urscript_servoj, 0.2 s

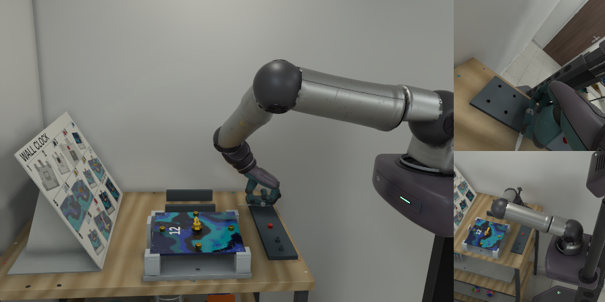R joints -1 80 -57 87 -142 -72 -62, 352 -298 859, 0 0 -100, -100 0 0, 3, tips 18 33 106, 18 59 108, 7 43 68, -10 41 60, -21 40 54. Torso joints 774. Base. Camera 599 789 1352, -12 -95 -28, -99 11 4
servoj([-0.0248, 1.4007, -1.0000, 1.5123, -2.4787, -1.2558, -1.0764])
rq_move(248)
set_thumb([0.018, 0.033, 0.106])
set_index([0.018, 0.059, 0.108])
set_middle([0.007, 0.043, 0.068])
set_ring([-0.010, 0.041, 0.060])
set_little([-0.021, 0.040, 0.054])
set_torso([0.774])
set_base([0.000, 0.000, 0.0000])

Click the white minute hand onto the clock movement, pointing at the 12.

servoj([-0.0678, 1.3160, -1.0534, 1.5448, -2.5247, -1.3217, -1.0853])
rq_move(255)
set_thumb([0.018, 0.036, 0.104])
set_index([0.019, 0.055, 0.106])
set_middle([0.007, 0.043, 0.066])
set_ring([-0.010, 0.041, 0.058])
set_little([-0.021, 0.041, 0.052])
set_base([0.000, 0.000, 0.0003])
